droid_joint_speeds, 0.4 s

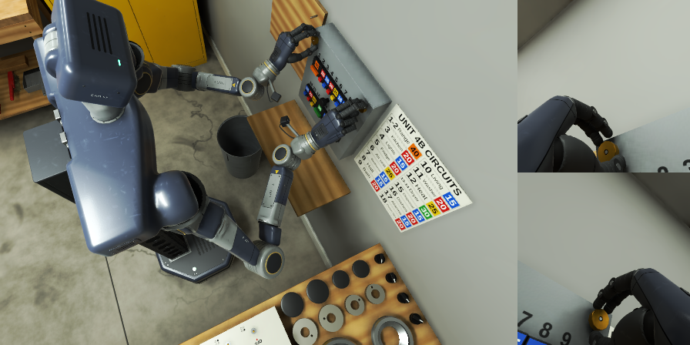R joints 45 46 -83 100 -80 -53 109, 613 -152 1324, 100 -3 0, 0 -8 100, 28, tips 15 30 123, 26 71 126, 8 75 127, -10 42 56, -22 42 51. L joints 32 44 -73 97 -79 -54 110, 626 116 1333, 100 -3 -1, -1 -21 -98, 25, tips 24 -30 123, 23 -71 126, 5 -69 125, -10 -42 56, -22 -42 51. Torso joints 722. Base. Camera 141 -443 1989, 20 34 -92, 90 -44 3

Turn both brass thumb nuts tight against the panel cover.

[0.51, -0.11, -0.30, 0.35, -0.10, 0.16, -0.08, 0.59, -0.001, -0.013, 0.001, -0.004, 0.010, 0.000, -0.003, -0.003, -0.003, 0.000, -0.003, 0.018, -0.001, -0.004, 0.014, -0.23, -0.06, 0.17, -0.04, 0.07, -0.26, 0.19, 0.62, -0.020, 0.016, 0.003, 0.000, 0.003, 0.000, 0.002, 0.000, 0.000, 0.000, 0.002, 0.016, 0.001, 0.005, 0.013, 0.001, 0.000, 0.000, 0.000]
